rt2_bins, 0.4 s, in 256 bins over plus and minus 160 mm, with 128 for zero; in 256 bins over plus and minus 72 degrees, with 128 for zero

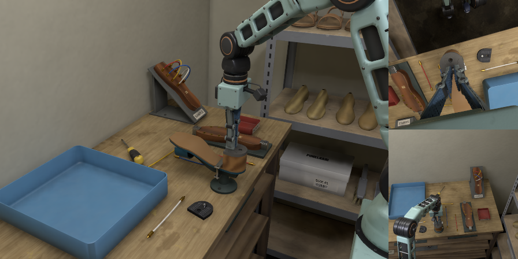R 459 -171 162, 0 0 -100, -1 100 0, 7. Base. Camera 127 677 657, 42 -79 -45, -88 -47 0

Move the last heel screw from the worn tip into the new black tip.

0 128 129 143 128 128 129 254 128 128 128
